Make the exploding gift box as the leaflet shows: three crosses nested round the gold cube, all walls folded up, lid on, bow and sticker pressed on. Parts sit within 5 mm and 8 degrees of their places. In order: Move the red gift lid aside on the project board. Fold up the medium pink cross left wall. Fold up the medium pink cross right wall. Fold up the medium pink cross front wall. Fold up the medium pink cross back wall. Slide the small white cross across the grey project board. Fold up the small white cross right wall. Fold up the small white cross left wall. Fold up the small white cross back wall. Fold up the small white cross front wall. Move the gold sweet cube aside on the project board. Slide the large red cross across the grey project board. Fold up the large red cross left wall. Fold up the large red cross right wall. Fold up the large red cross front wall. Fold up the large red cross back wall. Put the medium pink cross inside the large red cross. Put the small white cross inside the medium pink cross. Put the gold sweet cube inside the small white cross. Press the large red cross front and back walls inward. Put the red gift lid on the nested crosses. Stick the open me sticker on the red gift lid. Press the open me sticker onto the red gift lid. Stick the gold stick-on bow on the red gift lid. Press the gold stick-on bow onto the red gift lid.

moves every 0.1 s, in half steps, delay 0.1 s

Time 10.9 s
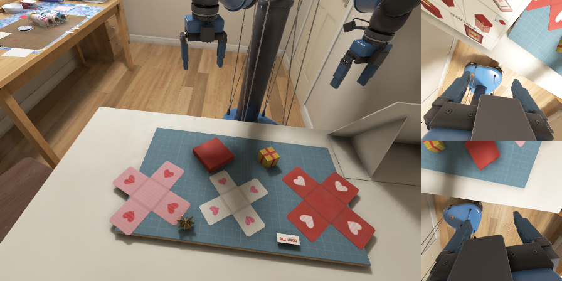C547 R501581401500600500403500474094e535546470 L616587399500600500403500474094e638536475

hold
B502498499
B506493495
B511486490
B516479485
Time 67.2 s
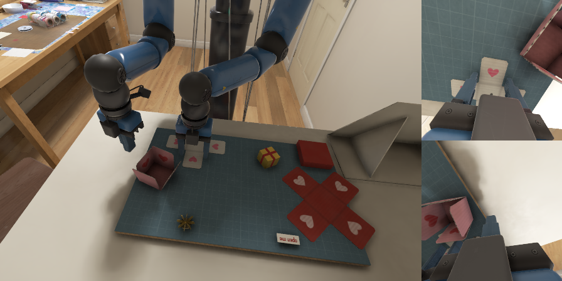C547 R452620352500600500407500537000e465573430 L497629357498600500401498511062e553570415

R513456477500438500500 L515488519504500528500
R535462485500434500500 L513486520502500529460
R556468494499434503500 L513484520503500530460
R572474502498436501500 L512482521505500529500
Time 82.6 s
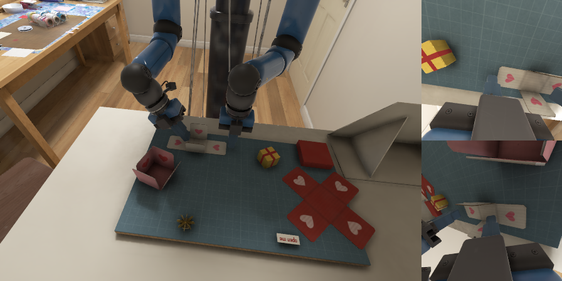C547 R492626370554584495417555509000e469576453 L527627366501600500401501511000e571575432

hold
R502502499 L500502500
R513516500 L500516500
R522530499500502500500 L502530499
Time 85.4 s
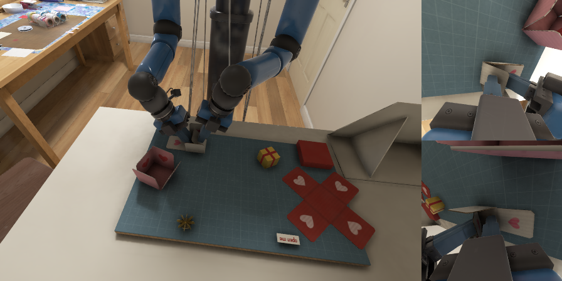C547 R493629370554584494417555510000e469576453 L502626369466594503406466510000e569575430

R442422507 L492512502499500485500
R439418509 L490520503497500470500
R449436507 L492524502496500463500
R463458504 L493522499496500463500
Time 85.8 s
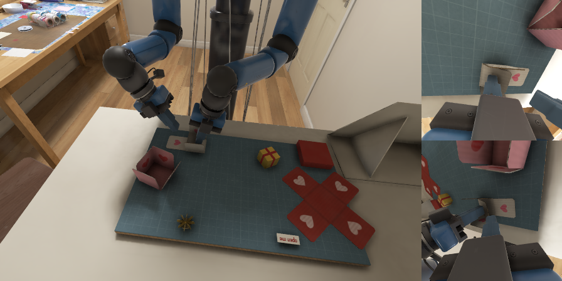C547 R482615371554584493417554510000e469576452 L500629369481598502402481511000e566575427

R480480502 L497512499496500472500
R494494501 L500502500498500483500
L503502501500500491500
L503502501
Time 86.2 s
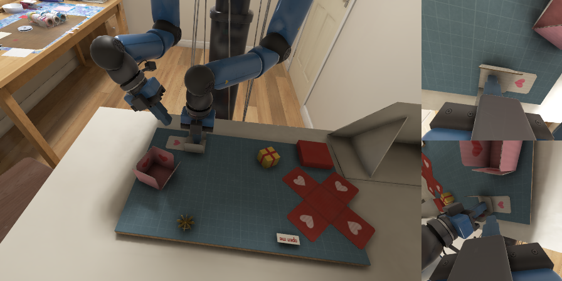C547 R478611371554584494417555510000e468576450 L499631369500600500401500511000e559573423

hold
hold
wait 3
L509488500
L518474499
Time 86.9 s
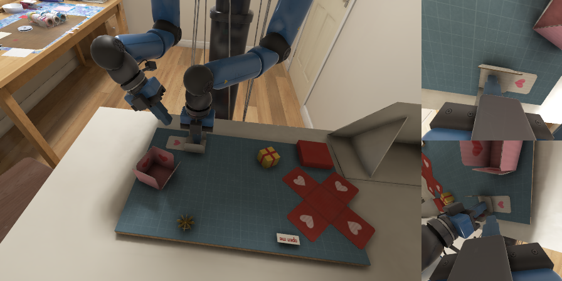C547 R478611371554584494417554510000e468576450 L500631369500600500401500511000e558573423

L524470498
L530474497
L535484497
L537492496
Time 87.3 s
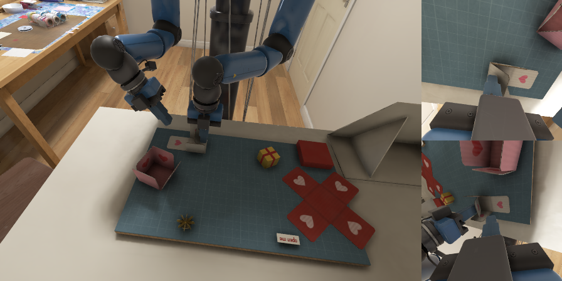C547 R478611371554584494417554510000e468576450 L505625368500600500401500511000e561573424

L537494496
R498504501500500504500 L531488494
R491526500503500526500 L519462492
R483548502505500547500 L501438490
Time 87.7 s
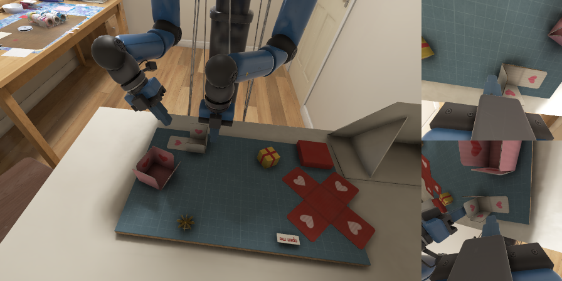C547 R477612371551586494415551510000e468576451 L513622367500600500401500511000e565574427

R479558503507500558500 L470446500501500506500
R477556504507500558500 L445470512503500510500
R480544502505500547500 L448494513502500508500
R487530500502500533500 L460508510499500507500
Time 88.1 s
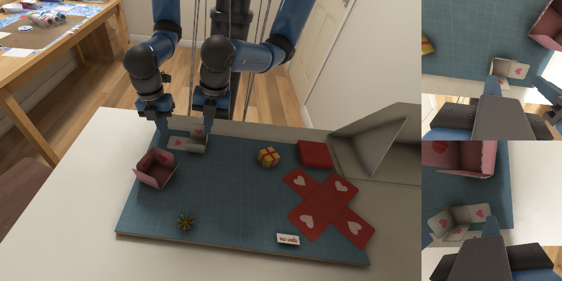C547 R473624372511599499401511511000e469576452 L505613368495600501401495511000e562573424

R493516499501500518500 L481508506
L495504503
L500500500
hold
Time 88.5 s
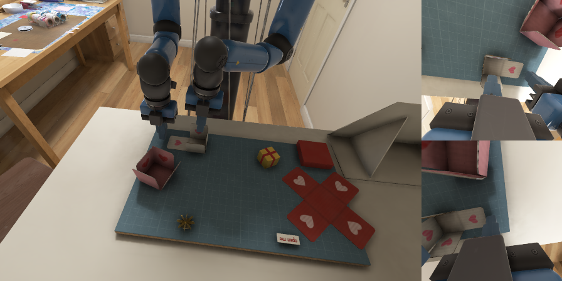C547 R472627372500600500401500511000e469576452 L501614369493600501401493511000e561573424

L499504498
L499534498
R499500498500498500500 L499564498
L502576499
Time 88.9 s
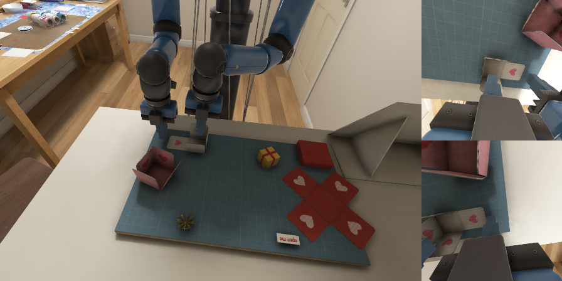C547 R472627372500600500401500511000e469576452 L501620369493600501401493511000e561573424

L504570500
L504548500
R500502500 L502524499500500504500
R501516502 L500508500501500518500
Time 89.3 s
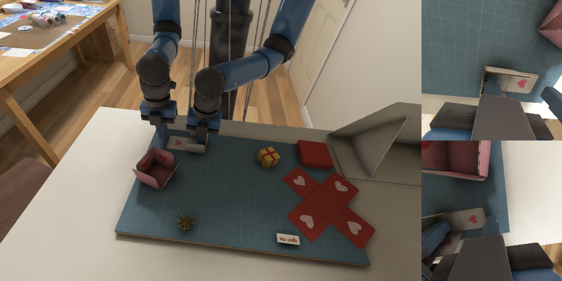C547 R472627372500600500401500511000e469576451 L502632368492600501401492511000e562574425

R503530501 L500504500503500530500
R504526498 L500504500504500537500
R504518498 L500504500505500538500
R508508498 L501504502505500538500
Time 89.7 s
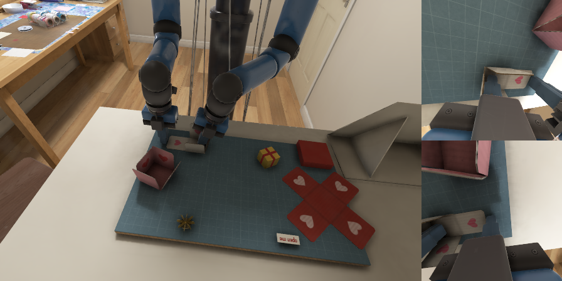C547 R472632372500600500401500511000e469576452 L502632368469595503405469511000e568575429

R512502498 L501504502505498534500
L501504502503498521500
R508500498
R508494498
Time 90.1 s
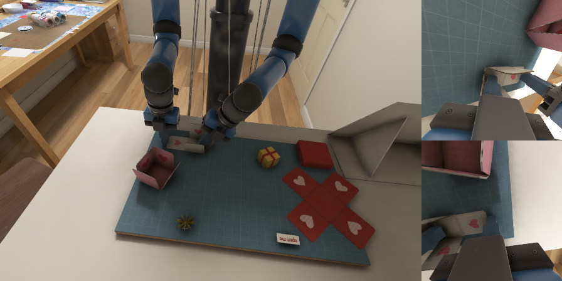C547 R473633372499600500401499511000e469576451 L502631368450586505414450509000e572575433

R508484498
R511472499 L498506501
R515462499
R523458496
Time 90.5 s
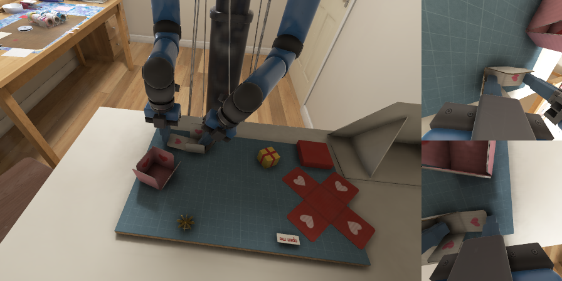C547 R474628371499600500401499511000e469576451 L502632368450587505414450509000e573576434

R532460496500500496500
R540470494500500487500
R549484494498498476500
R551498493497500470500
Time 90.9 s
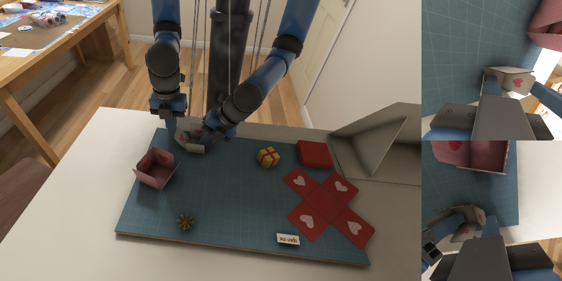C547 R481621371505600499401505511000e469576449 L502632368450587504414450509000e573575433

R549504494496500468500
R543508495495500466500
R534510495497500470500
R527512495498500480500
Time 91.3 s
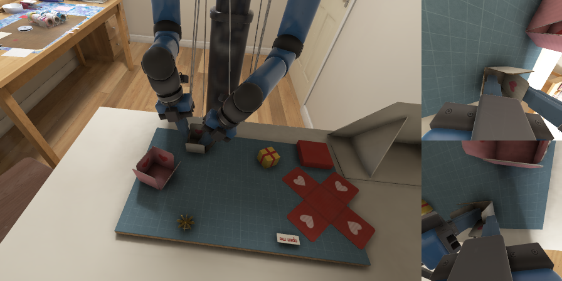C547 R491622370529596497405529510000e469576450 L502631368450586505414450509000e573576433

R523514496
R517512498
R511510499 L503500501
R506508499 L521466500502502499500
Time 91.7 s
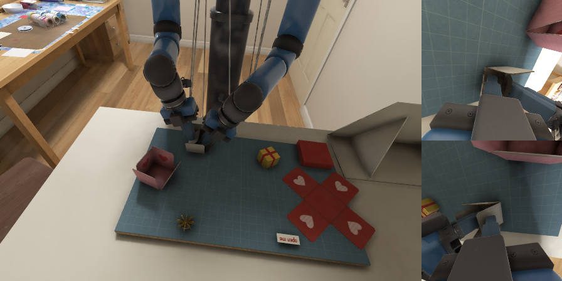C547 R496624369534594496407534510000e469576451 L502631368450586505414450509000e573576433

R506510499499500503500 L544428497
R511516499502500517500 L553410494
R513522499504500532500 L556414494
R512524498504500537500 L559438495
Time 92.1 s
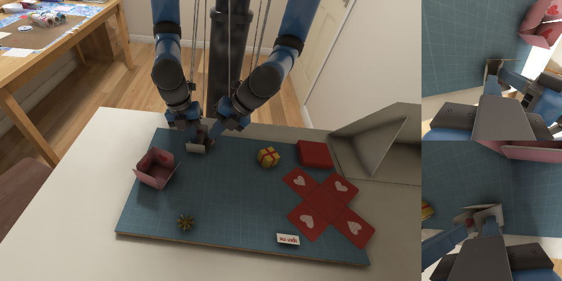C547 R498628369526597498404526510000e469576450 L511616367450587505414450509000e574576436

R508524498503500535500 L553466494
R502516499504500528500 L532486496
R500504500502500517500
R498500501500500509500
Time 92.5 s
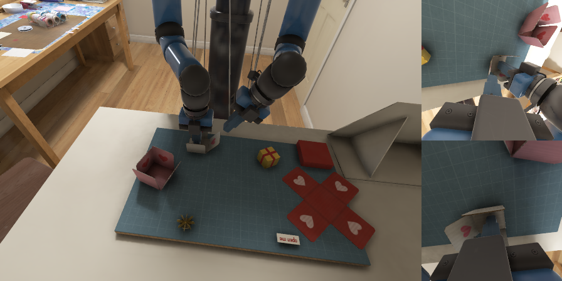C547 R499631369502600500401502511000e471575444 L520610366450586506414450509000e575576437

hold
hold
hold
hold
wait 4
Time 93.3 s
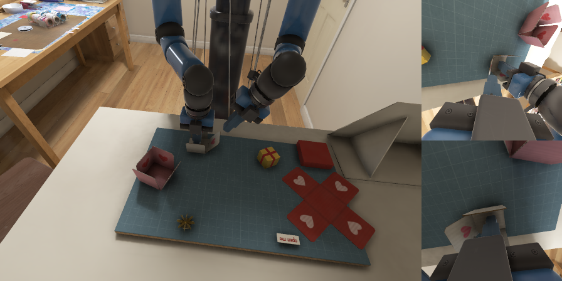C547 R499631369500600500401500511000e472575444 L520610366450587506414450509000e575576437

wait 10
R494488501
R485474501
R476470502
R468474504
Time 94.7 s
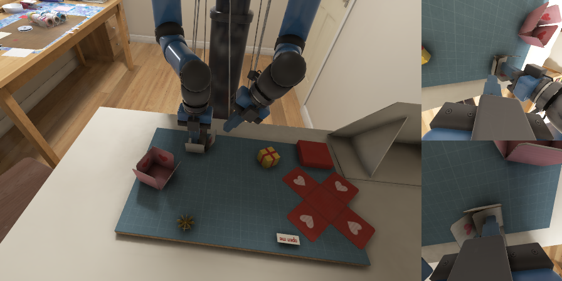C547 R496627369500600500401500511000e471575445 L520610366450587506414450509000e575576437

R466484505
R464492506
R465494503
R467492502 L504500498497504499540
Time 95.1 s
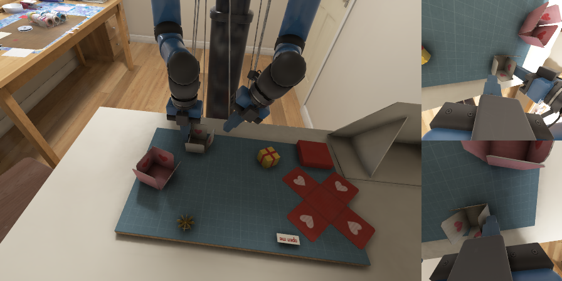C547 R489625370500600500401500511000e470576447 L520610366450587506414450509000e575576437

R467492502 L529508491487522489540
R467492502 L557516480477540478540
R467492502 L569518476474550473540
R467494502 L569518476476554472540
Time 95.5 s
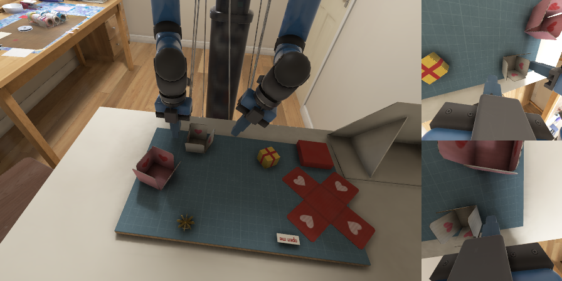C547 R482623370500600500401500511000e469576448 L529612363461592504414462533003e575576436

R467494502 L570520478479556470540
R466494500 L570520478484556470540
R466494500 L569518476486556471527
R469494501 L567518477488556470500
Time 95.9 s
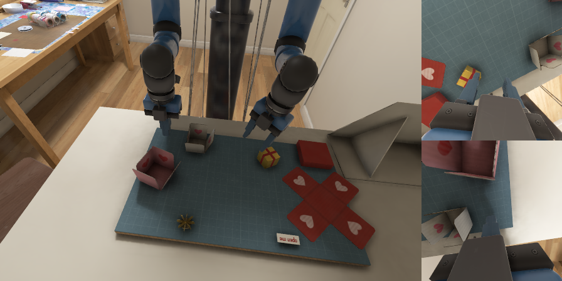C547 R474621370500600500401500511000e469576449 L544616358483599502431486571061e574576433

R475494500 L554514482493546474500
R482496501 L539510488497532481500
R491498500 L521506493497518490500
hold
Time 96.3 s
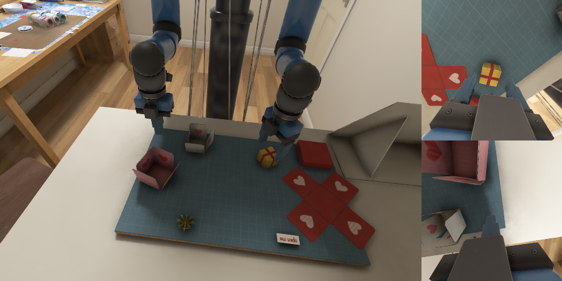C547 R469620371500600500401500511000e469576449 L554619355500600500454499589066e574575431

R500498500
L500498500
hold
hold
R500500500 L500514500500504500500
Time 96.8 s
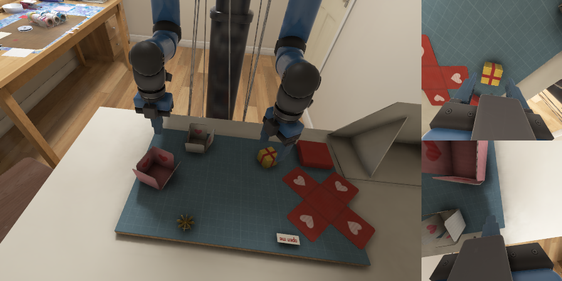C547 R469620370500600500401500511000e469576449 L555619355500600500456500590066e574575431

L502528499500510500500
L503530501
L501522502
L498512501
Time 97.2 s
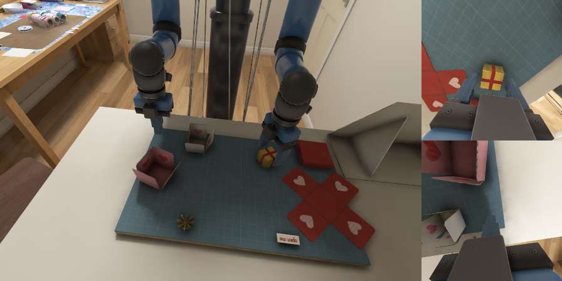C547 R469620370500600500401500511000e469576449 L555625355500600500460500591066e574575432

hold
L500500500
L500500500500500500474
hold
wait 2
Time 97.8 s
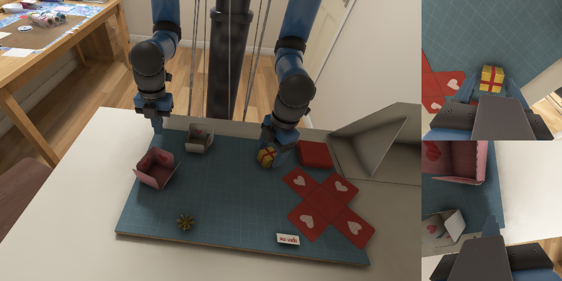C547 R469620370500600500401500511000e469576449 L555626355500600500460500591066e574575432

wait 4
L500498500500500500494
hold
hold
hold
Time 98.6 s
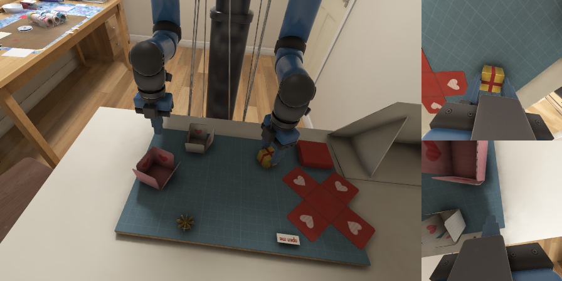C547 R469620370500600500401500511000e469576449 L555626355500600500460500591045e574575432

L500484500
L497472495500496500500
L474478464500474500500
L445492430500452500500
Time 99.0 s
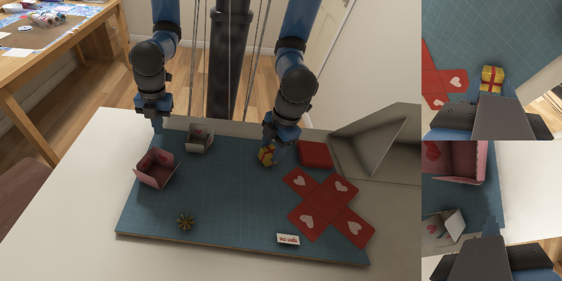C547 R469620371500600500401500511000e469576449 L554622353500600500456500590045e574575431

L435498415500442500500
L434500413500440500500
L434500413500440500500
L435498415498440501500
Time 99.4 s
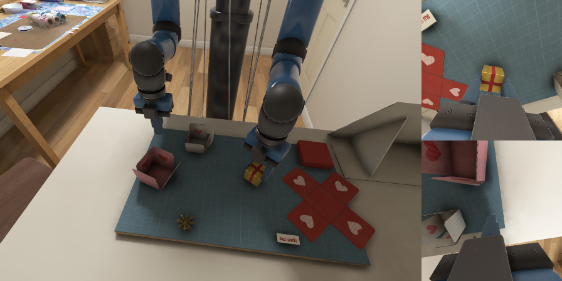C547 R469620370500600500401500511000e469576449 L540622334501600501422500562045e567571412

L435496415498440501500
L437496418498442501500
L447498433498452501500
L464500451498466501500
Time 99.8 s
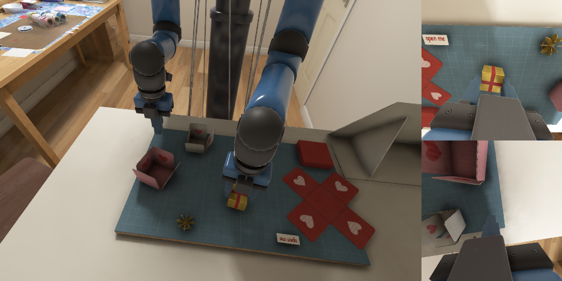C547 R469620370500600500401500511000e469576449 L525622315501600501402501518045e555557388

L482500476498482501500
L494498494
L501498502
hold
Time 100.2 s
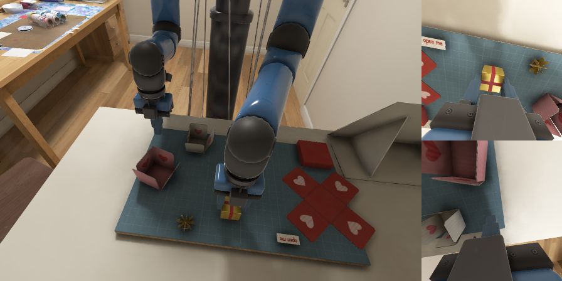C547 R469620370500600500401500511000e469576449 L522622311500600500401500510045e553554385

hold
hold
L500512500
L501520502
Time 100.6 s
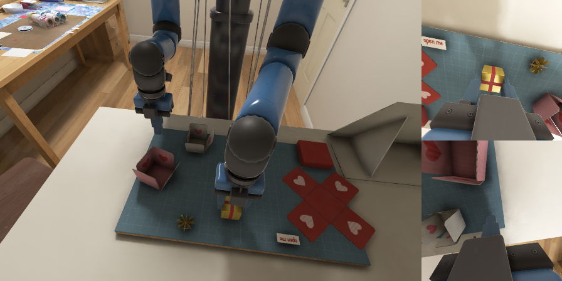C547 R469620370500600500401500511000e469576449 L522622311500600500401500511045e553554385

L500518500
L500510500500500500511
L500504500
hold
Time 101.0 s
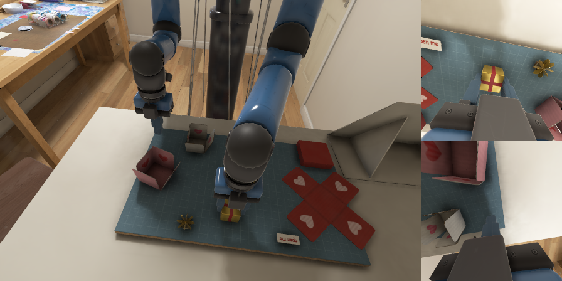C547 R469620370500600500401500511000e469576449 L523626311500600500401500511045e553554384

hold
hold
hold
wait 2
L500472500
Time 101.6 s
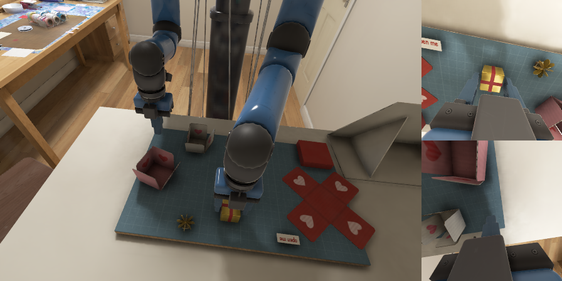C547 R469620370500600500401500511000e469576449 L523626311500600500401500511056e553554384

L509450504500496500537
L550468521500478500500
L595498539500458500500
L617506548500448500500
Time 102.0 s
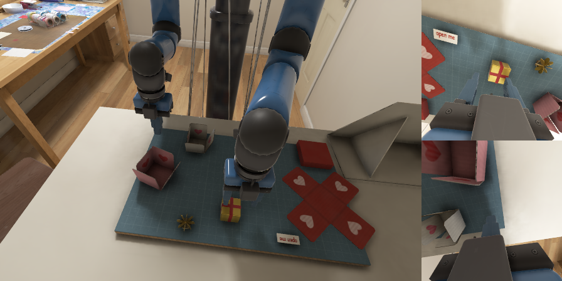C547 R469620370500600500401500511000e469576449 L530619314500600500400500499060e556557388

L621506546500444500500
L622510543500446500500
L619518542502452499500
L616526541502458499500
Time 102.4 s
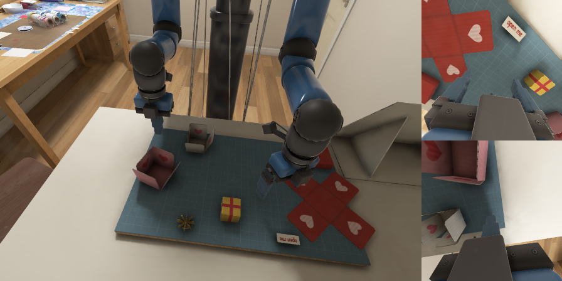C547 R469620371500600500401500511000e469576449 L556621324500600499408499460093e568567402

L611530540502464499500
R501500502 L591528532500474500500
L564522522499486498500
L532512512
